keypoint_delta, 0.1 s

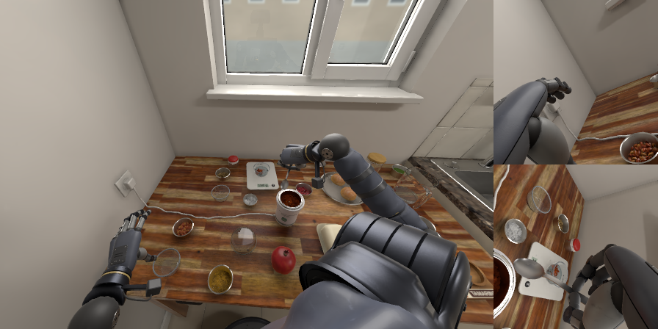R 167 434 479, 18 87 46, -94 1 35, 0, tips 18 35 106, 19 53 108, 6 45 63, -10 43 56, -21 42 51. L -303 508 247, -2 76 65, 24 64 -73, 96, tips 15 23 117, 21 -117 117, 4 -117 118, -13 -118 115, -27 -112 97. Base. Head -37 41. Camera 681, 0 66 75, 100 0 0

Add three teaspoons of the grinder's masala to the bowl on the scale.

R521516484505493510505494509t502509496i502493496m500501500r500500500l500500501 L500500500500500499500500499t499500500i500499499m500500500l499498498 B500500500
